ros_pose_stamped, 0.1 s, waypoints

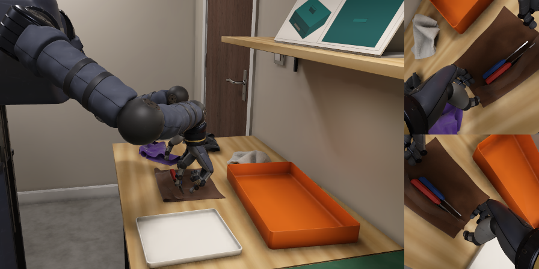R 446 -120 45, -52 -9 -85, 84 14 -53, 21, tips 15 21 124, 15 72 125, 7 43 74, -10 41 66, -21 39 60. L 440 93 45, -52 6 -85, -85 10 52, 36, tips 15 -22 124, 21 -72 125, 4 -72 125, -12 -72 122, -27 -74 109. Base. Camera 265 -1173 520, 20 94 -28, 98 -20 2
right_pose: {position: {x: 0.4457, y: -0.1205, z: 0.0453}, orientation: {x: -0.621, y: -0.734, z: 0.211, w: 0.177}}
right_gripper: {position: 0.0213}
right_thumb: {thumb_x: 0.0151, thumb_y: 0.0214, thumb_z: 0.1240}
right_index: {index_x: 0.0153, index_y: 0.0723, index_z: 0.1254}
right_middle: {middle_x: 0.0067, middle_y: 0.0432, middle_z: 0.0739}
right_ring: {ring_x: -0.0095, ring_y: 0.0405, ring_z: 0.0657}
right_little: {little_x: -0.0210, little_y: 0.0393, little_z: 0.0598}
left_pose: {position: {x: 0.4396, y: 0.0927, z: 0.0451}, orientation: {x: 0.641, y: -0.718, z: -0.204, w: 0.181}}
left_gripper: {position: 0.0355}
left_thumb: {thumb_x: 0.0150, thumb_y: -0.0216, thumb_z: 0.1243}
left_index: {index_x: 0.0211, index_y: -0.0721, index_z: 0.1251}
left_middle: {middle_x: 0.0040, middle_y: -0.0721, middle_z: 0.1253}
left_ring: {ring_x: -0.0124, ring_y: -0.0723, ring_z: 0.1219}
left_little: {little_x: -0.0273, little_y: -0.0744, little_z: 0.1094}
base: {forward: 0.0000, left: 0.0000, turn_left: 0.000}

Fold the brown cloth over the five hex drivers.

right_pose: {position: {x: 0.4465, y: -0.1207, z: 0.0445}, orientation: {x: -0.620, y: -0.735, z: 0.208, w: 0.177}}
right_thumb: {thumb_x: 0.0150, thumb_y: 0.0215, thumb_z: 0.1240}
right_index: {index_x: 0.0150, index_y: 0.0720, index_z: 0.1256}
right_middle: {middle_x: 0.0067, middle_y: 0.0432, middle_z: 0.0741}
right_ring: {ring_x: -0.0095, ring_y: 0.0406, ring_z: 0.0654}
right_little: {little_x: -0.0215, little_y: 0.0395, little_z: 0.0591}
left_pose: {position: {x: 0.4406, y: 0.0933, z: 0.0450}, orientation: {x: 0.641, y: -0.718, z: -0.203, w: 0.180}}
left_gripper: {position: 0.0356}
left_thumb: {thumb_x: 0.0148, thumb_y: -0.0214, thumb_z: 0.1240}
left_middle: {middle_x: 0.0038, middle_y: -0.0721, middle_z: 0.1254}
left_ring: {ring_x: -0.0123, ring_y: -0.0722, ring_z: 0.1220}
left_little: {little_x: -0.0271, little_y: -0.0743, little_z: 0.1092}
base: {forward: 0.0000, left: 0.0000, turn_left: 0.001}
